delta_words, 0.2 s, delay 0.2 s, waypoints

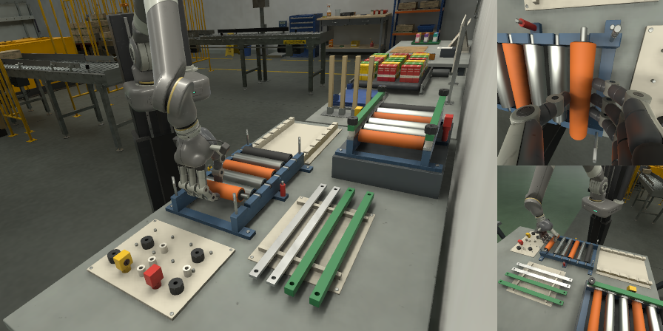R -137 443 771, 16 97 20, -51 26 -82, 33, tips 0 -29 175, 30 28 178, 0 28 178, -30 28 178. Base. Camera 538, -4 45 89, 100 8 0

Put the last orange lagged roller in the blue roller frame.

R right 1 down 10 away 2 tipaway 0 close 13t500522492i500489497m500489497r500487496
